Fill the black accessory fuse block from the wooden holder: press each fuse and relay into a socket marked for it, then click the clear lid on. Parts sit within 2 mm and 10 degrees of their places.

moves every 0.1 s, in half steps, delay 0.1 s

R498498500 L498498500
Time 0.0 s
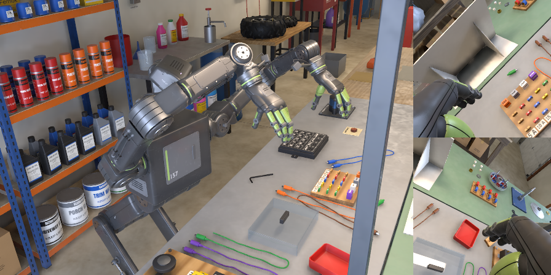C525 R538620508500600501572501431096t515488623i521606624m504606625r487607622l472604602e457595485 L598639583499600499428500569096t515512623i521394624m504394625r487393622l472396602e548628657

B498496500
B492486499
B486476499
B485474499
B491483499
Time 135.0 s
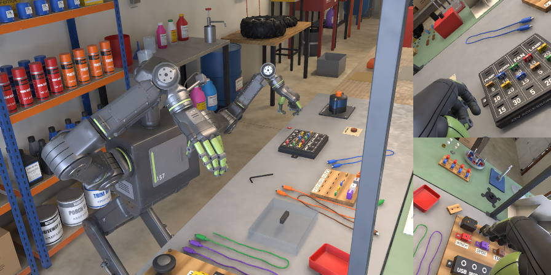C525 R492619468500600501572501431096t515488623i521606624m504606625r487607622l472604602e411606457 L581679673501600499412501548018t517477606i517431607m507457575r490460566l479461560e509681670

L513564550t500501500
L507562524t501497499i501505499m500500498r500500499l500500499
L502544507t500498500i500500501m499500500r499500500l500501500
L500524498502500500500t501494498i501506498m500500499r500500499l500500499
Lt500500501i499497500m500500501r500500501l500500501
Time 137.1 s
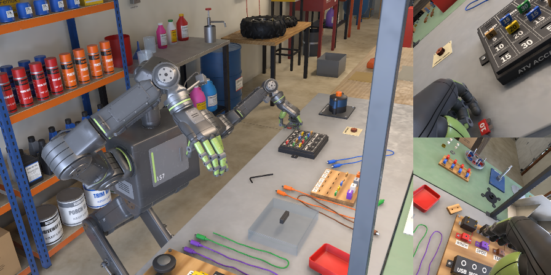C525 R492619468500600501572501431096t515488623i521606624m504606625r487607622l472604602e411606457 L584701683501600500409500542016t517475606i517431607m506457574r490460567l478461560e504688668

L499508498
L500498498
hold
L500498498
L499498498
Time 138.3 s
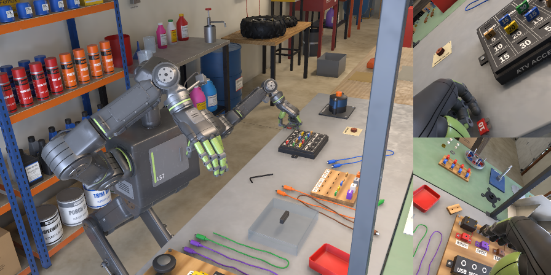C525 R492619468500600501572501431096t515488623i521606624m504606625r487607622l472604602e411606457 L582701683500600500409500542013t517473606i517433608m506457574r490460567l478461560e503688668

Li501505500
Li500505500
Lt500499500i500505500
Lt501501500i499500500
L500500498t500499499i500501499m500500499r500500498l501500499
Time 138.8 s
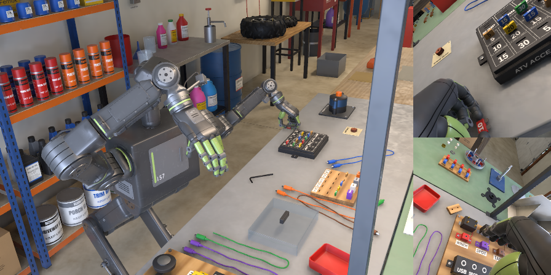C525 R492619468500600501572501431096t515488623i521606624m504606625r487607622l472604602e411606457 L582701683500600500409500542007t517470606i518439608m506457574r490460567l478461560e503688668

Lt500497498i500502498m500500497r500500497l501500497
Li500502499
Lt500497499i500504499m500500497r500500497l501500497
Lm500500497r500500497l500500497
L500500498i501504499m500500497r500500497
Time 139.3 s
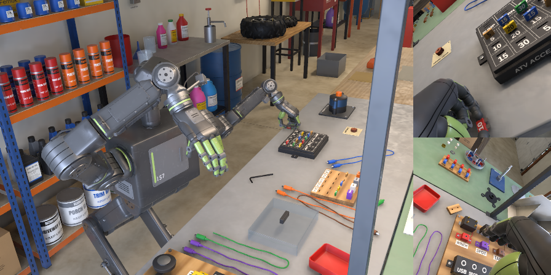C525 R492619468500600501572501431096t515488623i521606624m504606625r487607622l472604602e411606457 L582701683500600500409500542006t517469606i518438607m506456571r490460563l479461557e503688668

Lm500500497r500500497l500500498
Lm500500497r500499497l500499498
hold
Lm500500497l500499498
hold
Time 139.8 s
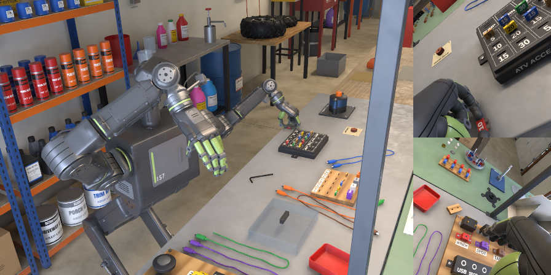C525 R492619468500600501572501431096t515488623i521606624m504606625r487607622l472604602e411606457 L582701683501600500409500542006t518468606i518438607m507456565r490459559l478460553e503688668

Lm500499498r500499499l500499499
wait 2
L499496498
L499490498
L501484496
L501480496
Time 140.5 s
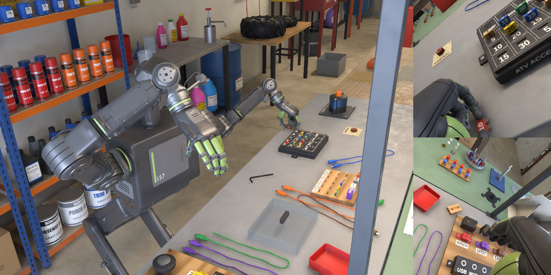C525 R492619469500600501572501431096t515488623i521606624m504606625r487607622l472604602e411606457 L582700683500600500409500542006t518468606i518438608m506455564r490458558l478459552e504688669

L499478498
L499476498
L500472498
L500470498
L500480498
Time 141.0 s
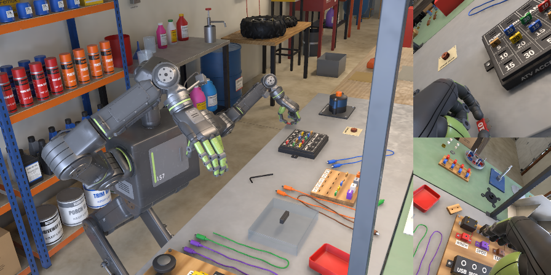C525 R492619468500600501572501431096t515488623i521606624m504606625r487607622l472604602e411606457 L582694683500600500409500542006t518468606i518438608m506455564r490458558l478459552e505685669

hold
hold
L500486498
L499474496
L502460492
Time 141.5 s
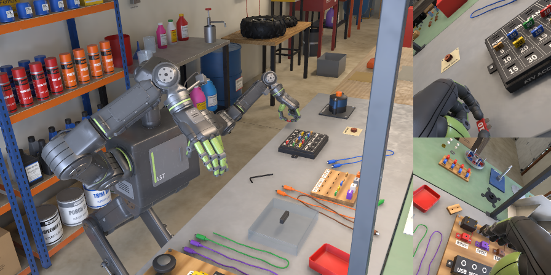C525 R492619469500600501572501431096t515488623i521606624m504606625r487607622l472604602e411606457 L582690683500600500409500542006t518468606i518438608m506455564r490458558l478459552e506683670

L503450486
L509442469500502502500
L516440450500506502500
L525448428502508500500
L527460412502510500500
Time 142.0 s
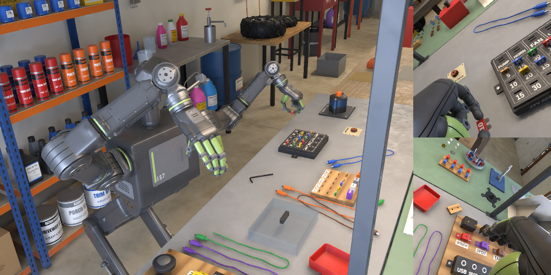C525 R492619469500600501572501431096t515488623i521606624m504606625r487607622l472604602e411606457 L586677673500600500411500546006t518468606i518438608m506455564r490458558l478459552e514677670

L525474403500514500500
L522486398500518500500e520490494
L521494396500520500500
L514496397498522500500
L511496396499526498500
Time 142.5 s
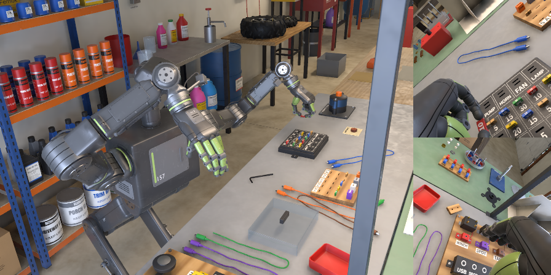C525 R492619468500600501572501431096t515488623i521606624m504606625r487607622l472604602e411606457 L592673646500600501420499560006t518468606i518438608m506455564r490458558l478459552e520674668

L507498395498528500500
L502496396498532500500
L498496395500534500500
L492498395500538500500e525474492
L488498396498540500500e527468490
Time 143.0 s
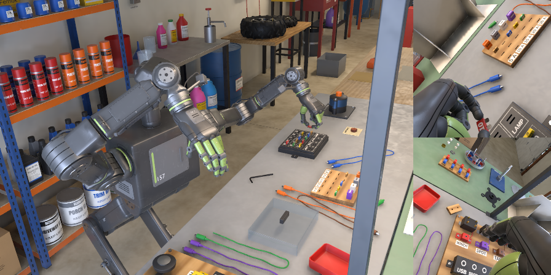C525 R492619468499600501572501431096t515488623i521606624m504606625r487607622l472604602e411606457 L592673618500600501442499581006t518468606i518438608m506455564r490458558l478459552e528669665

L483498397498544500500
L481496399499546498500
L476496402500550498500
L475498408500552500500
L476498418498554500500
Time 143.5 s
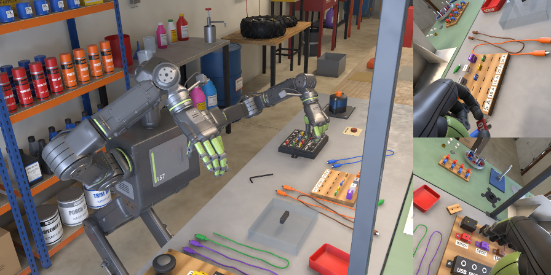C525 R492619468499600501572501431096t515488623i521606624m504606625r487607622l472604602e411606457 L587673591500600501483499599006t518468606i518438608m506455564r490458558l478459552e537659659

L477496433498554500500
L480496448500556500500
L485498461500556500500
L489500477500556500500
L494500490500556502500t500499499i501505497r499499499
